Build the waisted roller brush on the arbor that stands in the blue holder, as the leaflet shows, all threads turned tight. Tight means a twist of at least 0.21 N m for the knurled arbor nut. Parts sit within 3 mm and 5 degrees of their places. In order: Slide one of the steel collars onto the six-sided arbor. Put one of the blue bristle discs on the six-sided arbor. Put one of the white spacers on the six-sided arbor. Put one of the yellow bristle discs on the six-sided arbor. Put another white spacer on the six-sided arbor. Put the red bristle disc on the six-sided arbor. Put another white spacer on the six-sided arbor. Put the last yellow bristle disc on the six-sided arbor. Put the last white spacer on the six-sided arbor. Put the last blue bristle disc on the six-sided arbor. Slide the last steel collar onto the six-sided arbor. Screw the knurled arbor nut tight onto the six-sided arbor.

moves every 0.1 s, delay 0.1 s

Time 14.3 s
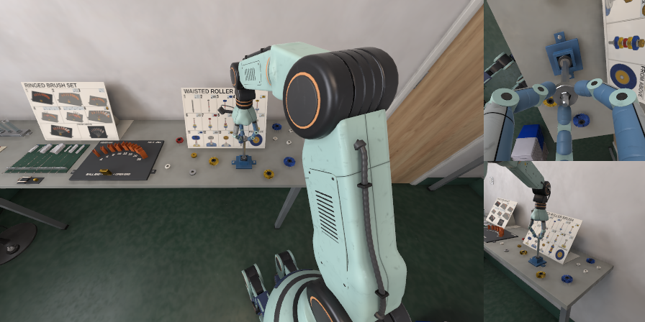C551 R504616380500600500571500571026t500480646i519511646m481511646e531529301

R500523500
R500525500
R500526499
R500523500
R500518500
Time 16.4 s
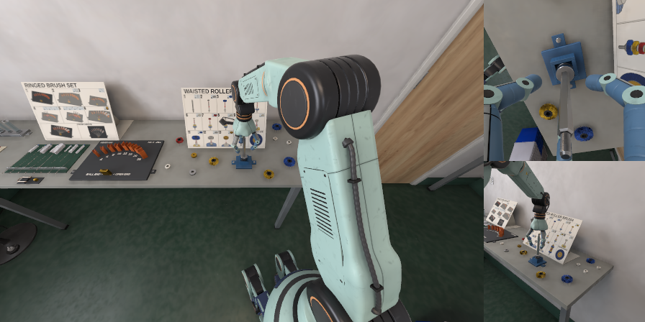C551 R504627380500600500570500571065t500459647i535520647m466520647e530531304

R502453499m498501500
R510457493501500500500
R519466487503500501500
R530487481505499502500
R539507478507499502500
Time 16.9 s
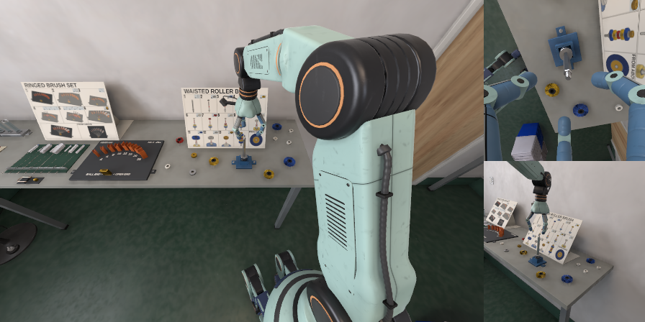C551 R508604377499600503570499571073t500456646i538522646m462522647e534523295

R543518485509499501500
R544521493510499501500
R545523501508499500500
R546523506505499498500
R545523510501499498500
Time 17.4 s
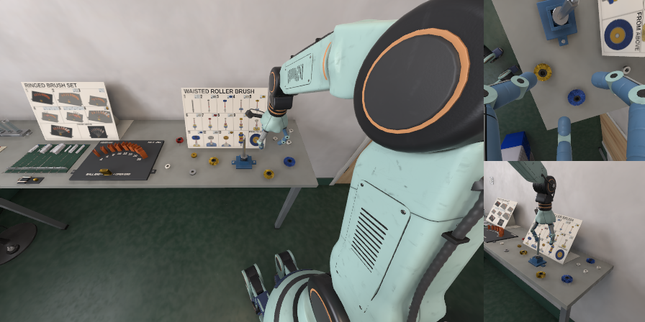C551 R531612371497598518569489572073t500456646i539522646m462522647e542515282

R543524512497499497500
R541527514494499497500
R537531513492498498500
R531536510491499499500
R525539508491499499500
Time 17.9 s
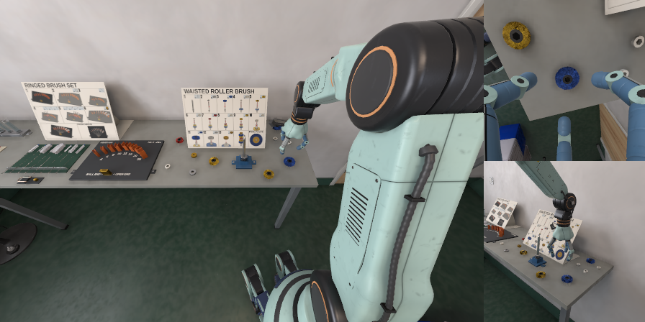C551 R554627377500599511567492574073t500456646i539522646m462522647e547522295

R516538506493499499500
R509534503496500499500
R503527501498500500500
R501520500
R500511500
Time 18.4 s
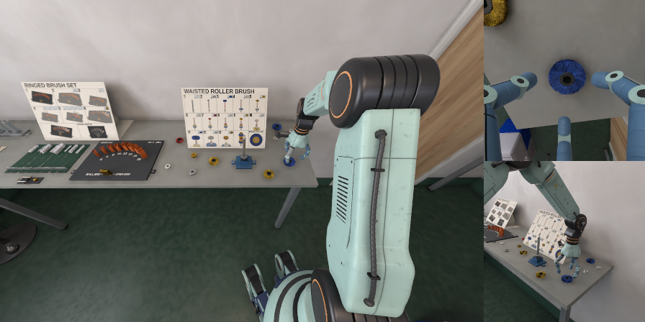C551 R562646379500600500566500575073t500456646i539522646m462522647e552533310

hold
hold
hold
R499506501
R498513502
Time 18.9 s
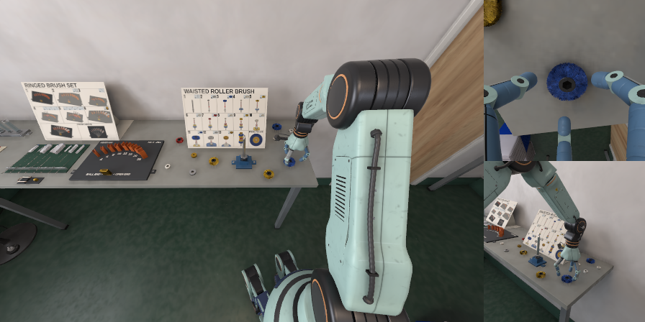C551 R562649379500600500566500575073t500456646i539522646m462522647e552534311

R499514502
R499511501
R500506500
hold
hold
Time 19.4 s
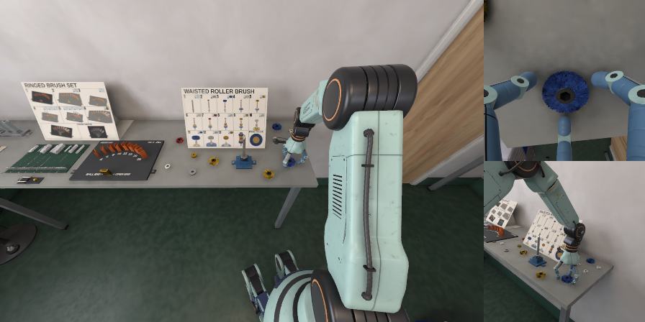C551 R562655380500600500566500575073t500456646i539522646m462522647e552537314

Rt500506500i495497500m505497500
Rt500512500i490494500m510494500
Rt500512500i490494500m511494500
Rt500502500i497499500m503498500
Rt500504499i493496498m507496498
Rt500509497i488493496m512493496
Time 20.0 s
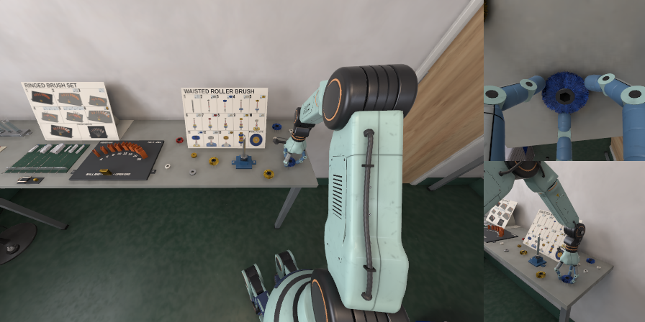C551 R562655380500600500566500575055t500465647i531518647m469518647e552537314

Rt500511497i486492495m514492495
hold
Ri487493496
hold
hold
R500489500
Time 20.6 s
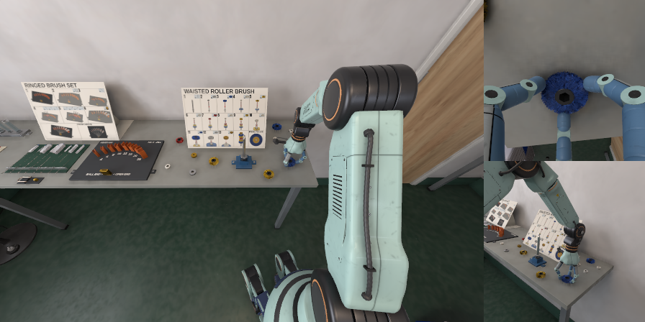C551 R562655380500600500566500575052t500466646i530517646m470516646e552537314

R499477500500499500500
R496466500502496500500
R492459500504493499500
R485454500506490499500
R478454499508487500500
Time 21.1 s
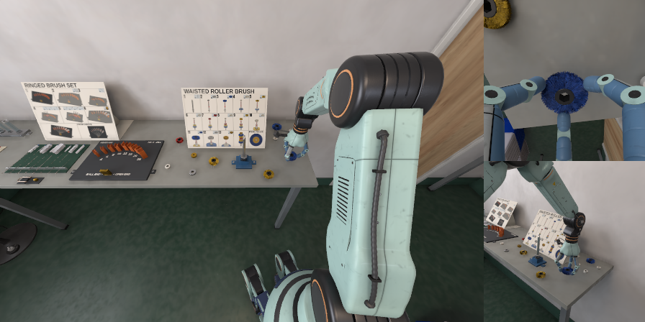C551 R560641380501600503561497579052t500466646i530517646m470516646e550530306

R471455499510485500500
R465461498509484499500
R459465499506482499500
R455469500502482499500
R453472501497482498500
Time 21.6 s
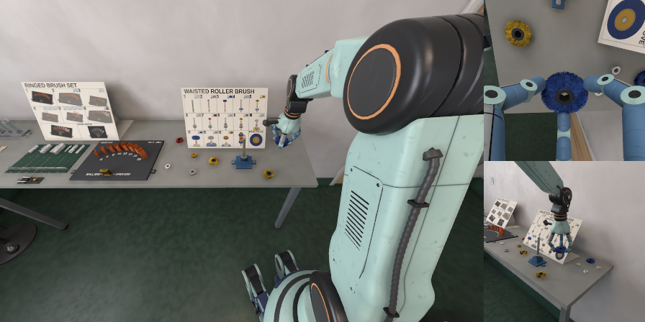C551 R543618380499598519536483592052t500466646i530517646m470516646e544519290

R452473501493483498500
R454475502490484498500
R454474502490486498500
R458478501492489498500
R463481500494491499500
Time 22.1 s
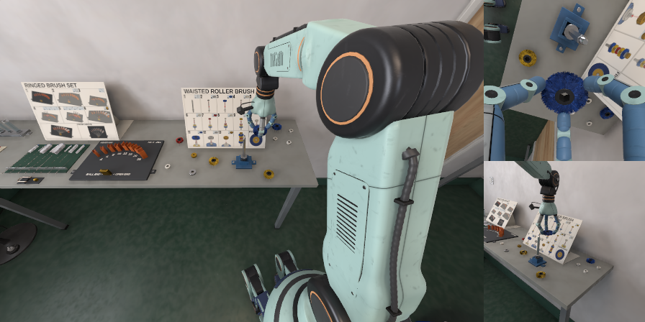C551 R518603380499600506506494600052t500466646i530517646m470516646e537522294

R471485500496495500500m514494496
R479489500498498500500
R489494500
hold
hold
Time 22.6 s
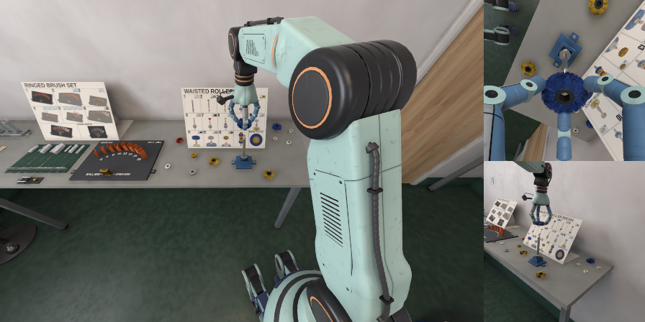C551 R504596380501600500497500600052t500466646i530517646m470517646e532526299

hold
R500508501500499500500
R501517501500497500500
R502523500500496500500
R501523500500497500500
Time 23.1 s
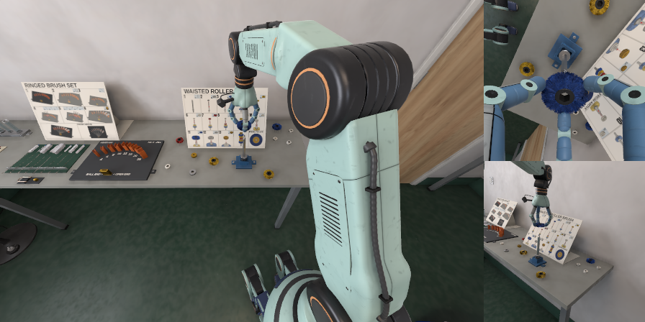C551 R504599381500600500495500600052t500466646i530517646m470517646e532527299

R501520500500498500500
R501517500
R500514500
R500512500
R500511500
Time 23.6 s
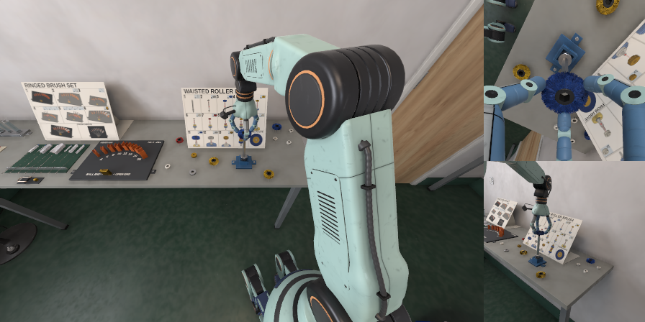C551 R504610381500600500492500600052t500466646i530517646m470517646e531528301

R500511500
R500511500
R500512500
R500515500
R500517500
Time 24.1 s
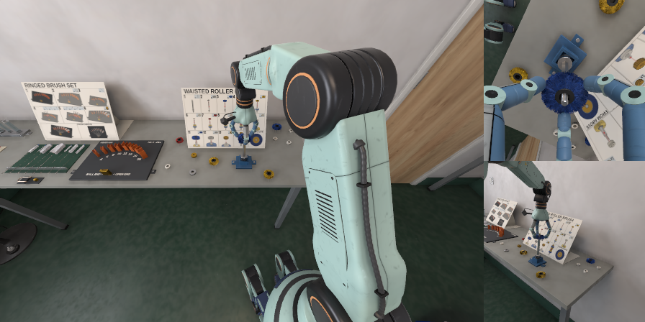C551 R504616381500600500492500600052t500466646i530517646m470517646e531529302

R500521500
R500524500
R500524500
R500522500
R500519500
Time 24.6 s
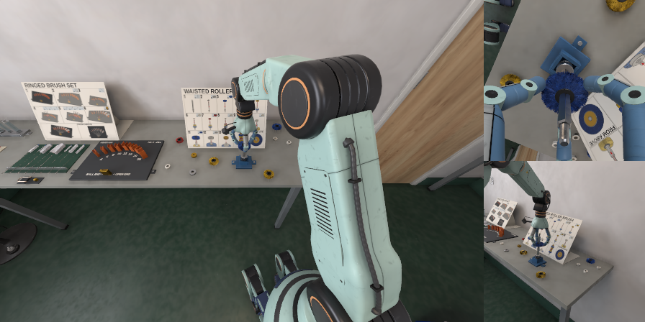C551 R504628381501600500492500600052t500466646i530517646m470517646e530532305

R501515500
R500510500
R500507500t500508498i491494497m510495497
R500504500t500503499i497498499m503498499
Rt500499500i501501500m499501500
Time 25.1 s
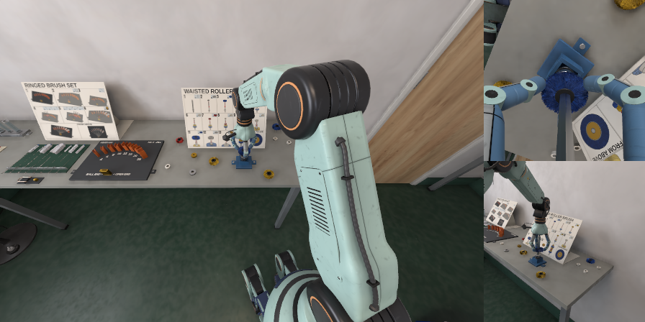C551 R504635381500600500492500600052t500466646i530517646m471517646e529534307

Rt500497500i502502500m497502500
Rt500495500i504503500m496502500
Rt500493500i505503500m495503500
Rt500495500i503502500
Rt500498500
